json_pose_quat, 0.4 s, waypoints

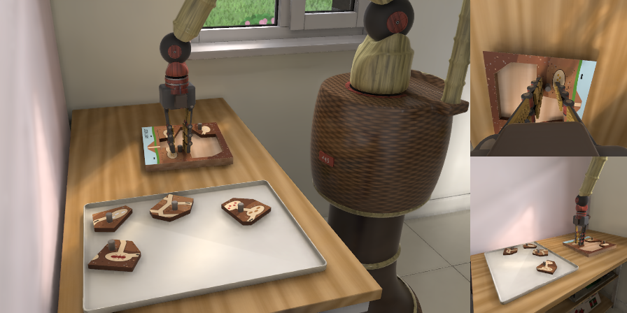R 546 -245 47, 1 1 -100, 98 -18 1, 27. Base. Camera 1025 872 594, -46 -77 -44, -86 51 1
{"arm": {"position": [0.546, -0.245, 0.047], "rotation": [0.001, 0.769, 0.639, 0.005], "gripper": 0.027}, "base": [0.000, 0.000, 0.000]}

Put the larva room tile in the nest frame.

{"arm": {"position": [0.551, -0.241, 0.077], "rotation": [0.001, 0.783, 0.622, 0.006], "gripper": 0.031}}
